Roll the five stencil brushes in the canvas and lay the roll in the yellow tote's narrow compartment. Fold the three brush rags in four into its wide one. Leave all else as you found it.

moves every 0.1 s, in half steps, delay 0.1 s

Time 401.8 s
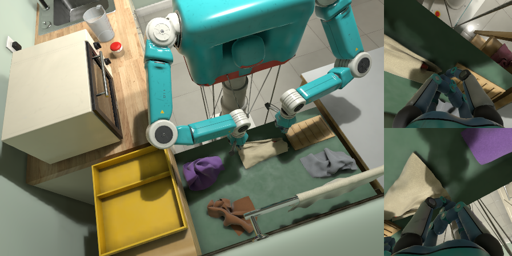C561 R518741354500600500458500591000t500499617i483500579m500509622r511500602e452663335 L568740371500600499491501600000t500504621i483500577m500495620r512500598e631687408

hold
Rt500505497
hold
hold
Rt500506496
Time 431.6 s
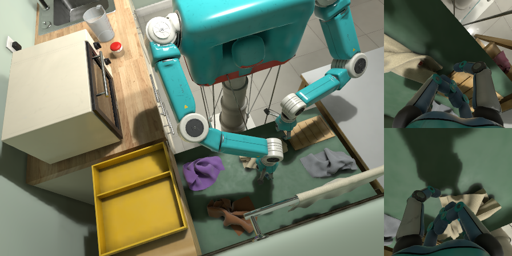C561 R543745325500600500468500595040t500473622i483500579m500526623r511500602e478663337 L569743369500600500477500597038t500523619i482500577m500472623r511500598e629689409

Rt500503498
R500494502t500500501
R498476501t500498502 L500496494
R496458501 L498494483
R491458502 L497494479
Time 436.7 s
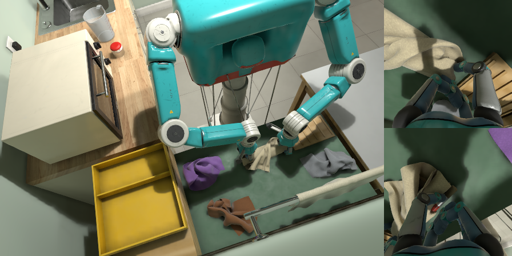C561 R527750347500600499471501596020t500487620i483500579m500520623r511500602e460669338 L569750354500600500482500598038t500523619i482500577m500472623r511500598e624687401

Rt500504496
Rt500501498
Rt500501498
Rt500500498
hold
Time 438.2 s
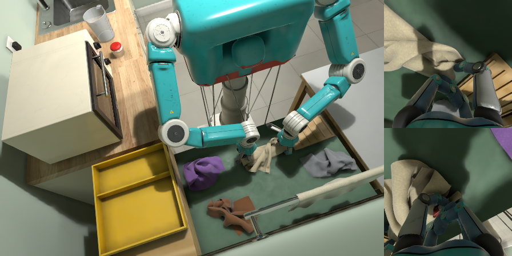C561 R527751347500600500471500596016t500491615i483500579m500520623r511500602e460669338 L569750354500600500482500598038t500523619i482500577m500472623r511500598e624687401

R493488502
R491488502
R489490501t500499501
R487492501
R485498500
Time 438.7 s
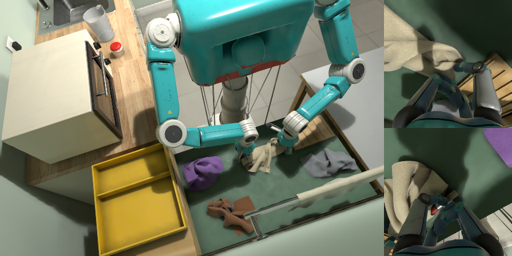C561 R524749347500600500471500596016t500490616i483500579m500520623r511500602e458668337 L569750354500600500482500598038t500523619i482500577m500472623r511500598e624687401

R489502501t500499501
R494506500t500499501
R498508501t500499502
R498508501
Rt500499502
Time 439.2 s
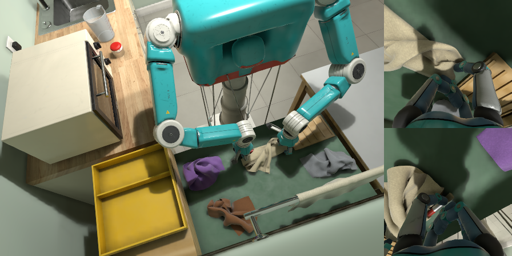C561 R523750347500600499471501596016t500491615i483500579m500520623r511500602e457668337 L569750354500600500482500598038t500523619i482500577m500472623r511500598e624687401

R497506503t500497503
Rt500494503
Rt500495500
Rt500491501
Rt500491501
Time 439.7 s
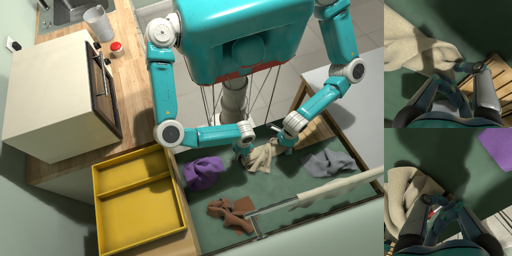C561 R523751347500600499471501596016t500491614i483500579m500520623r511500602e457669338 L569750354500600500482500598038t500523619i482500577m500472623r511500598e624687401

Rt500500499m500494501
Rt500513498
Rm500494501
Rm500491498
Rm500490497
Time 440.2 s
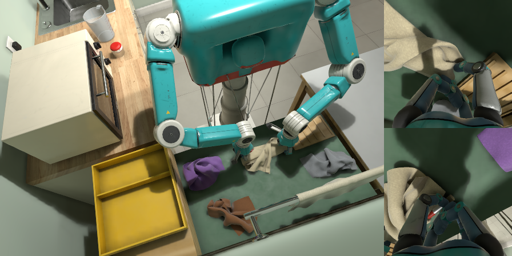C561 R523751347500600499471501596005t500496612i483500579m500515624r511500601e457669338 L569750354500600500482500598038t500523619i482500577m500472623r511500598e624687401

Rm500490496
Rm500489495
Rm500489495
hold
hold
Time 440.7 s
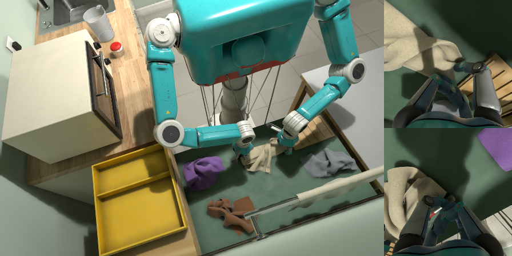C561 R523751347500600500471500596000t500498613i483500578m500511624r511500601e457669338 L569750354500600500482500598038t500523619i482500577m500472623r511500598e624687401

hold
Rm500491495
hold
hold
hold
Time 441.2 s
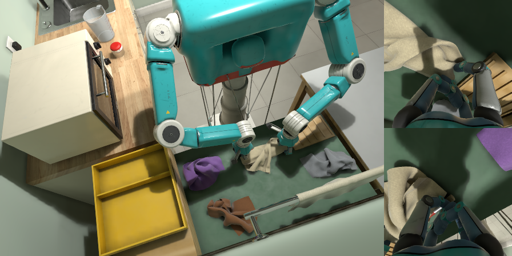C561 R522751348500600500471500596000t500498612i483500578m500511623r511500601e457669338 L569750354500600500482500598038t500523619i482500577m500472623r511500598e624687401

hold
hold
hold
hold
hold
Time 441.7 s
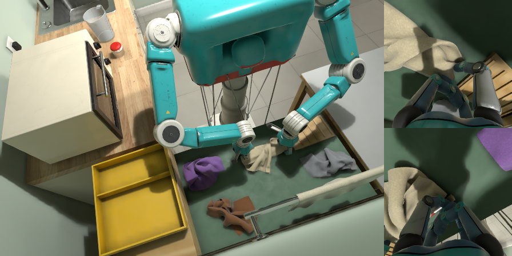C561 R522751348500600500471500596000t500498613i483500578m500511623r511500601e457669338 L569750354500600500482500598038t500523619i482500577m500472623r511500598e624687401

hold
hold
hold
hold
hold
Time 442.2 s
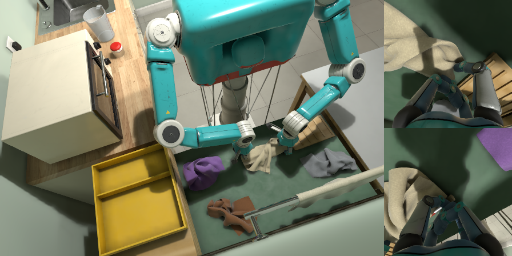C561 R522751348500600500471500596000t500498612i483500578m500511623r511500601e457669338 L569750354500600500482500598038t500523619i482500577m500472623r511500598e624687401

hold
hold
hold
hold
hold
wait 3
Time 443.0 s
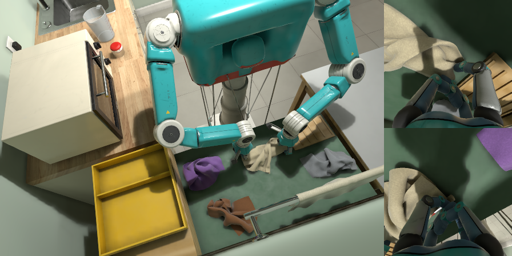C561 R522751348500600500471500596000t500498612i483500578m500510623r511500601e457669338 L569750354500600500482500598038t500523619i482500577m500472623r511500598e624687401

hold
hold
hold
hold
hold
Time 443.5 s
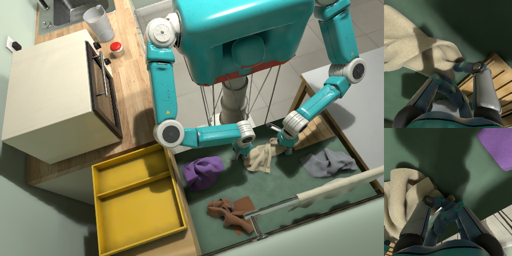C561 R522751348500600500471500596000t500498612i483500578m500510623r511500601e457669338 L569750354500600500482500598038t500523619i482500577m500472623r511500598e624687401

hold
hold
hold
hold
hold
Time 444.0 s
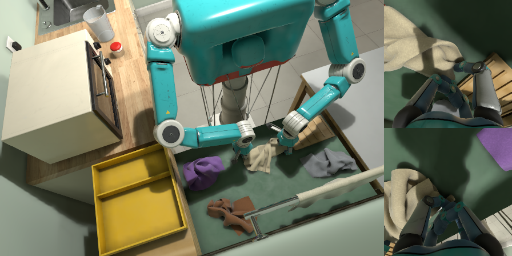C561 R522751348500600500471500596000t500498612i483500578m500510623r511500601e457669338 L569750354500600500482500598038t500523619i482500577m500472623r511500598e624687401

hold
hold
hold
hold
hold
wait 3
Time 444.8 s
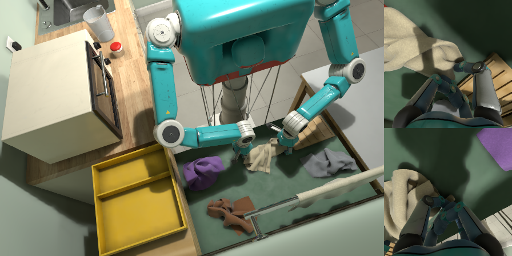C561 R522751348500600500471500596000t500498612i483500578m500510623r511500601e457669338 L569750354500600500482500598038t500523619i482500577m500472623r511500598e624687401

hold
R494500499
R488500497
R483502496
R480500497
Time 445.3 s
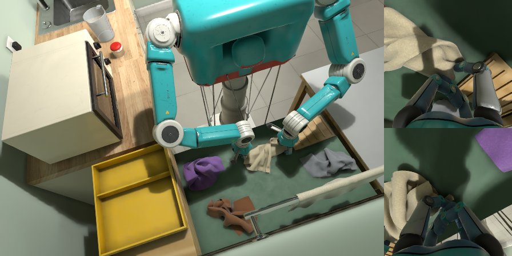C561 R521751347500600500471500596000t500498613i483500578m500507621r511500601e455668337 L569750354500600500482500598038t500523619i482500577m500472623r511500598e624687401

R476500496
R476500496
R478498496
R483498496
R485498496
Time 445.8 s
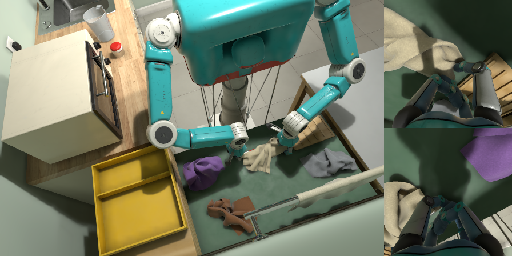C561 R515751346500600500471500596000t500498613i483500578m500507621r511500601e450667337 L569750354500600500482500598038t500523619i482500577m500472623r511500598e624687401

R486496498
hold
hold
R500498500
hold
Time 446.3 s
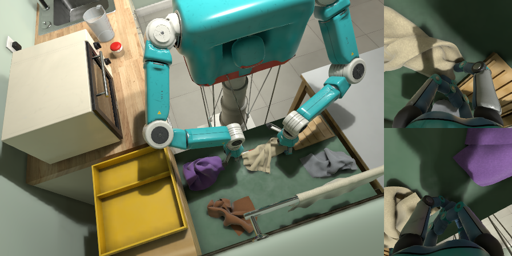C561 R513751345500600500471500596000t500498613i483500578m500507621r511500601e448667337 L569750354500600500482500598038t500523619i482500577m500472623r511500598e624687401

hold
Rm500495497
hold
hold
hold
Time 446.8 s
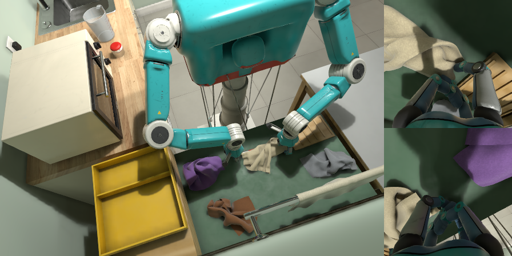C561 R513751345500600500471500596000t500498613i483500578m500507621r511500601e448667337 L569750354500600500482500598038t500523619i482500577m500472623r511500598e624687401

hold
hold
hold
hold
hold
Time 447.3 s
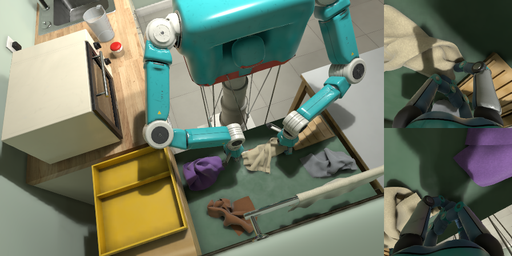C561 R513751345500600500471500596000t500498613i483500578m500507621r511500601e448667337 L569750354500600500482500598038t500523619i482500577m500472623r511500598e624687401

hold
hold
hold
hold
hold
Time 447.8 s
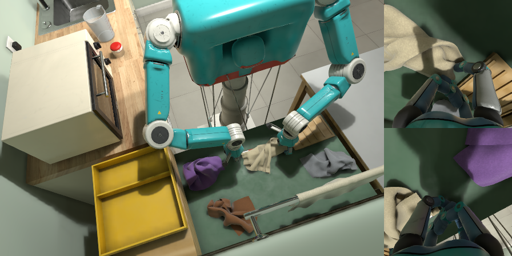C561 R513751345500600500471500596000t500498613i483500578m500507621r511500601e448667337 L569750354500600500482500598038t500523619i482500577m500472623r511500598e624687401

hold
hold
hold
hold
hold
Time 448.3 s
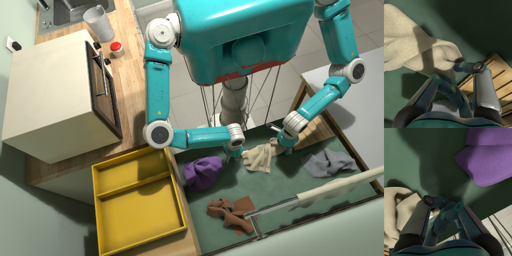C561 R513751345500600500471500596000t500498613i483500578m500507621r511500601e448667337 L569750354500600500482500598038t500523619i482500577m500472623r511500598e624687401

hold
hold
hold
hold
hold
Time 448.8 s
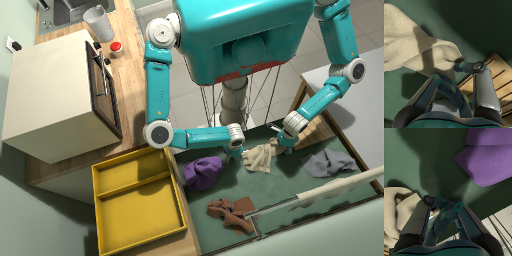C561 R513751345500600500471500596000t500497613i483500578m500507621r511500601e448667337 L569750354500600500482500598038t500523619i482500577m500472623r511500598e624687401

hold
hold
Rt500494501m500508501
Rt500490502m500506500
Rm500506500
Rt500491501m500506500
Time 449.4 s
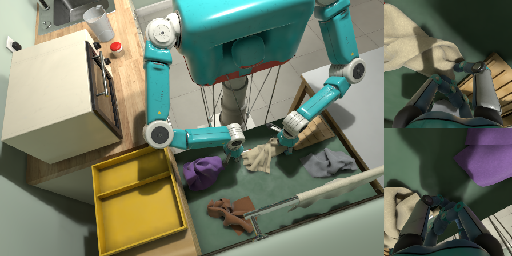C561 R513751345500600500471500596007t500491614i483500578m500511621r511500601e448667337 L569750354500600500482500598038t500523619i482500577m500472623r511500598e624687401

Rt500491501m500507501
Rt500491501m500508501
Rt500494500m500509501
Rm500509501
Rm500509501
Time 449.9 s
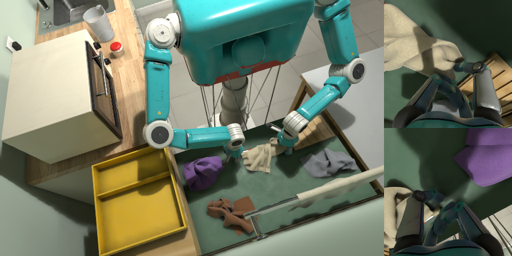C561 R513751345500600500471500596029t500479615i483500578m500522622r511500601e448667337 L569750354500600500482500598038t500523619i482500577m500472623r511500598e624687401

Rm500508501
hold
Rt500499501
Rt500494506
Rt500492507
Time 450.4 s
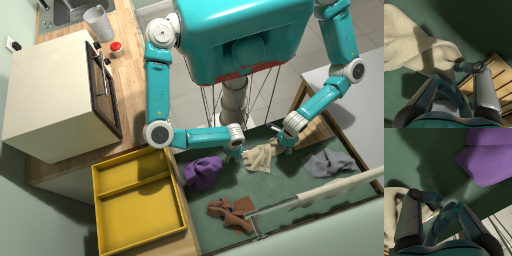C561 R513751345500600500471500596037t500479616i483500578m500529623r511500601e448667337 L569750354500600500482500598038t500523619i482500577m500472623r511500598e624687401

R500492502t500492506 L500494502
R500474500 L500480502
R500458498 L502466500
R501456496500502500500 L502464500
R504460493502506500500 L503468503
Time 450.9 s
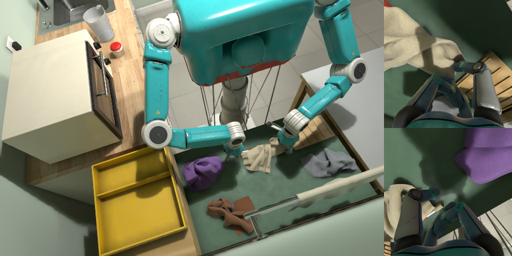C561 R513745345500600500471501596046t500470623i483500578m500530623r511500601e447663335 L570746354500600500482500598038t500523619i482500577m500472623r511500598e626686400

R514464485500518500500 L505474505
R526470478500528500500 L508480508
R543474468500534500500 L513484514
R554478460500536500500 L516486519
R559484462500536500500 L516486519500502500500
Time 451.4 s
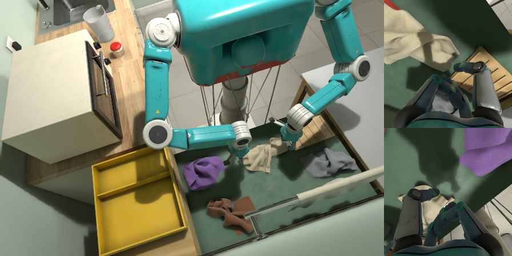C561 R521737338500600500494500600046t500470623i483500578m500530623r511500601e453661333 L572740356500600500482500598038t500523619i482500577m500472623r511500598e630685402

R558492467500534500500 L516488517
R556496473500530500500 L516490517500506500500
R553500479500524500500 L516490517500508500500
R550502484500522500500 L515492514500508500500
R546504489498520500500 L513492514500506498500
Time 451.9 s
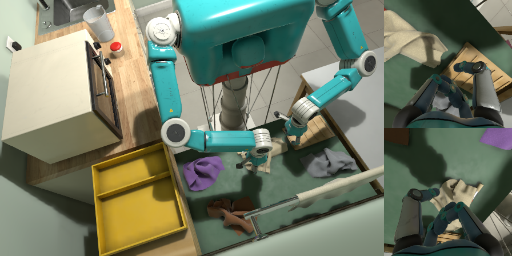C561 R537737330500600501524500597046t500470623i483500578m500530623r511500601e468663335 L577738361500600500487500599038t500523619i482500577m500472623r511500598e635683405

R542506490498518500500 L511494513500506500500
R535506492500514500500 L512494511500504500500
R519504497500508500500 L507496506500502500500
hold
hold
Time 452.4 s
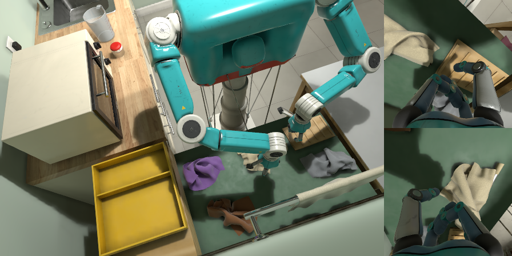C561 R545738328499600500535500594046t500470623i483500578m500530623r511500601e476664338 L579737363500600500491500600038t500523619i482500577m500472623r511500598e637682407

hold
Rt500507500m500494500
hold
Rm500494500
hold
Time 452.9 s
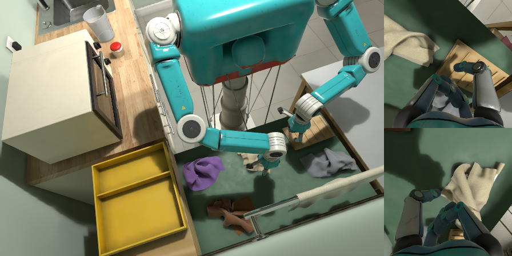C561 R545738328500600500535500594035t500476623i483500578m500525623r511500601e476664338 L579737363500600500491500600038t500523619i482500577m500472623r511500598e637682407

hold
hold
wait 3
R502498500500508500500
R504498501500516500500
R504500501500520500500
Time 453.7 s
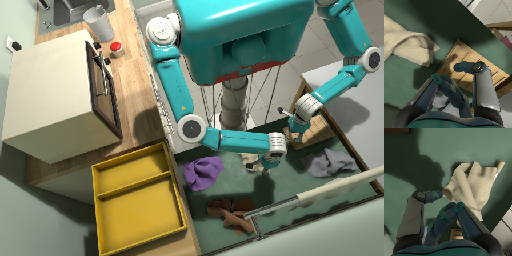C561 R545738328500600500540500592033t500477623i483500578m500523623r511500601e477664338 L579737363500600500491500600038t500523619i482500577m500472623r511500598e637682407

R502500500500522500500
R502500500500522500500
R504502501500524500500
R503502503500526500500
R503502503500526500500
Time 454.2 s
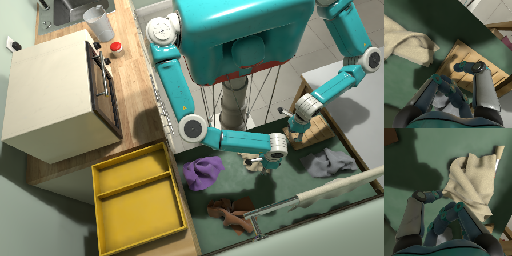C561 R546739328500600500560500580033t500477623i483500578m500523623r511500601e478666339 L579737363500600500491500600038t500523619i482500577m500472623r511500598e637682407

R504502501500528500500
R504504501498530500500
R504504501498532500500
R504504501500534500500
R502506500500534500500
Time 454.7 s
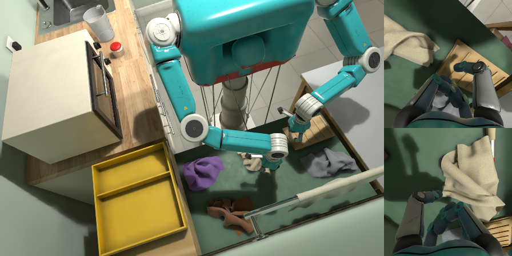C561 R547741328500600500581500559033t500477623i483500578m500523623r511500601e479668341 L579737363500600500491500600038t500523619i482500577m500472623r511500598e637682407

R501506502500534500500
R501506502500536500500
R502506500500536500500
R502506500500536500500
R501506502500534500500e503504505
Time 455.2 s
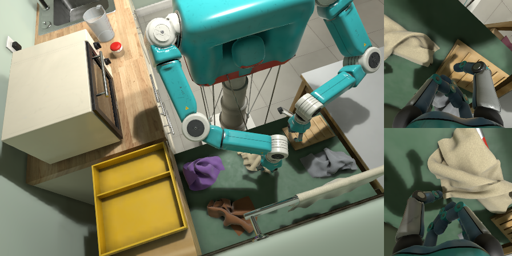C561 R548744328500600500596500528033t500477623i483500578m500523623r511500601e480671344 L579737363500600500491500600038t500523619i482500577m500472623r511500598e637682407

R500506502500534500500
R500506500500534500500
R500508500500532500500
R500508502500530500500
R500508502500528500500
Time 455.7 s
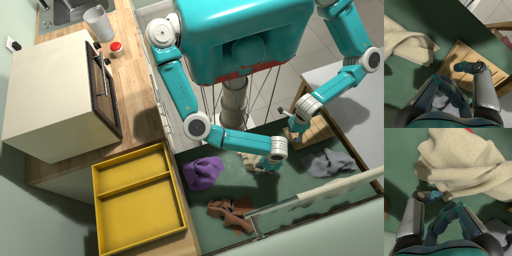C561 R548746328500600500600500497033t500477623i483500578m500523623r511500601e481673346 L579737363500600500491500600038t500523619i482500577m500472623r511500598e637682407

R500508502500524500500
R500506502
R500508500498504500500
R500508500
R500508502
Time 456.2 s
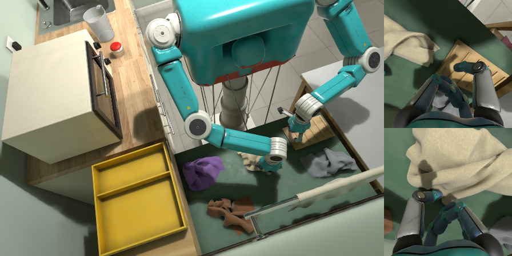C561 R548749328500600500599500485033t500477623i483500578m500523623r511500601e482675347 L579737363500600500491500600038t500523619i482500577m500472623r511500598e637682407

R500508502
R500508502
hold
hold
hold
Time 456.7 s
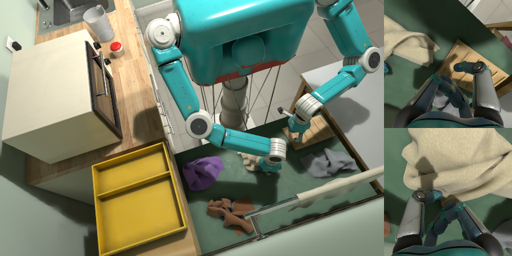C561 R548751328500600500599500486033t500477623i483500578m500523623r511500601e482675348 L579737363500600500491500600038t500523619i482500577m500472623r511500598e637682407

hold
Rt500503500m500497500
R498498500t500509501m500494501
Rt500510501m500493500
Rt500512499m500492499
Rt500515496m500490498
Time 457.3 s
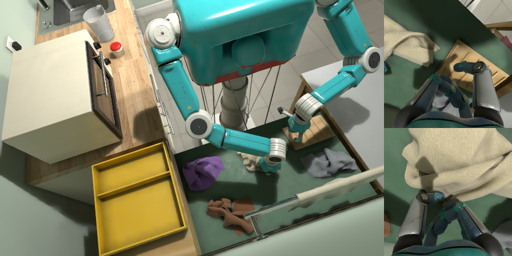C561 R548751328500600500599500486020t500485624i483500578m500518624r511500601e482675348 L579737363500600500491500600038t500523619i482500577m500472623r511500598e637682407

Rt500514495m500490497
Rm500490497
Rt500506495m500490496
Rt500504497m500490496
Rm500490496
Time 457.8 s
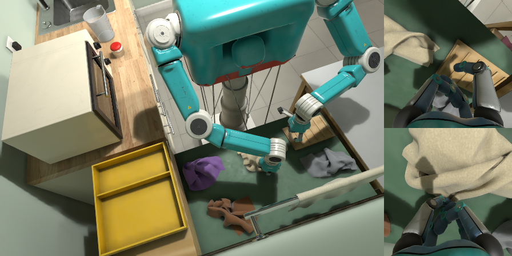C561 R548751328500600500599500486000t500497621i483500578m500510622r511500601e482675348 L579737363500600500491500600038t500523619i482500577m500472623r511500598e637682407

Rt500505496m500490495
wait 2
Rt500507495
R500496502
R500490502
R500486502
R500484500t500508495
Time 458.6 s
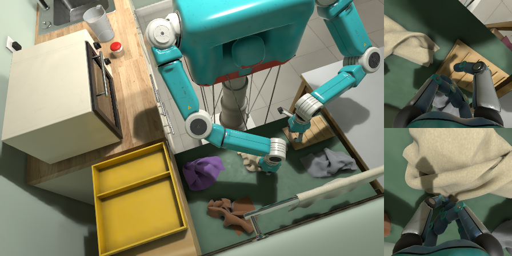C561 R548750328500600500599500486000t500496620i483500578m500508622r511500601e482675348 L579737363500600500491500600038t500523619i482500577m500472623r511500598e637682407

R498482500
R496478501t500507495
R496476501
R496472499
R494470499502508500500
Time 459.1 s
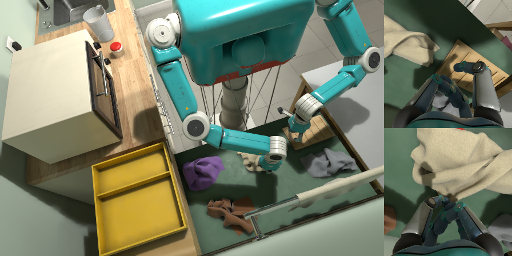C561 R547745328500600500599500486000t500495620i483500578m500508622r511500601e479674345 L579737363500600500491500600038t500523619i482500577m500472623r511500598e637682407

R493468496502520500500
R491464494500528500500
R489464493500528500500
R488466491500526500500
R488468491500524500500
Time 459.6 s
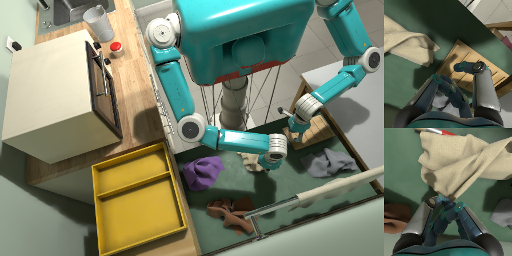C561 R545736326500600500594500465000t500495620i483500578m500508622r511500601e475672343 L579737363500600500491500600038t500523619i482500577m500472623r511500598e637682407

R488468489500522500500
R488470491500518500500
R491476494500514500500
hold
hold
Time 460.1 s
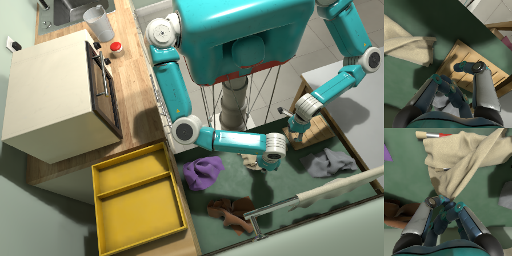C561 R542730323500600500586500450000t500496620i483500578m500508622r511500601e472671341 L579737363500600500491500600038t500523619i482500577m500472623r511500598e637682407

hold
hold
Rt500508495
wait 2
Rt500507496
R499496498500504500500e497494495 L500496500
R495498488500510500500 L500494498
